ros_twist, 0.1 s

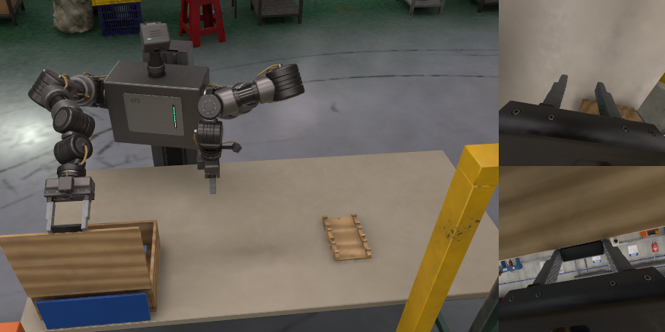R 820 -6 411, 88 20 -43, -22 97 0, 70. L 407 267 221, 0 0 -100, 97 23 0, 49. Base. Camera 1569 519 1259, -77 -9 -63, -12 99 1

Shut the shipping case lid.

right_twist: {linear: {x: -0.092, y: -0.021, z: 0.005}, angular: {x: -0.01, y: 0.05, z: 0.04}}
right_gripper: {position: 0.064}
left_twist: {linear: {x: 0.000, y: 0.000, z: 0.000}, angular: {x: 0.00, y: 0.00, z: 0.00}}
left_gripper: {position: 0.049}
cmd_vel: {linear: {x: 0.000, y: 0.000}, angular: {z: 0.00}}
